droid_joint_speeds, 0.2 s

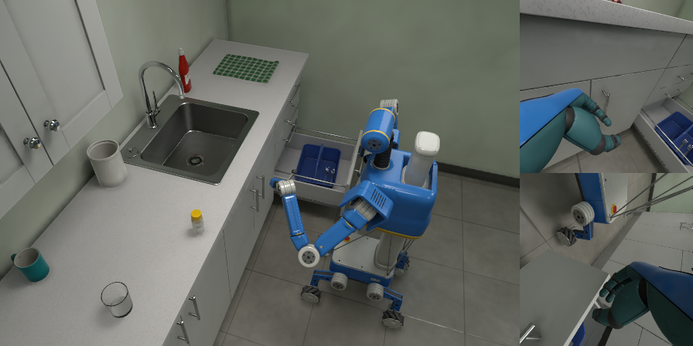R joints -1 99 -108 116 -100 -66 79, 122 -456 526, 69 -40 -60, 33 92 -22, 23, tips 15 28 124, 22 65 125, 4 66 125. L joints 32 43 -13 124 70 -82 67, 491 72 825, -24 -68 -70, -97 13 20, 11, tips 15 -28 125, 15 -65 126, 6 -43 74. Torso joints 375. Base. Camera 131 1456 2330, 24 -67 -71, -94 -33 -1

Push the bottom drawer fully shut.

[0.08, -0.61, -0.06, -0.71, -0.21, 0.18, -0.15, 0.76, 0.000, 0.000, 0.000, 0.000, 0.000, 0.000, 0.000, 0.000, 0.000, -0.04, -0.02, 0.00, 0.00, -0.03, 0.01, -0.03, 0.89, 0.000, 0.000, 0.000, 0.000, 0.000, 0.000, 0.000, 0.000, 0.000, 0.016, 0.000, 0.000, 0.00]
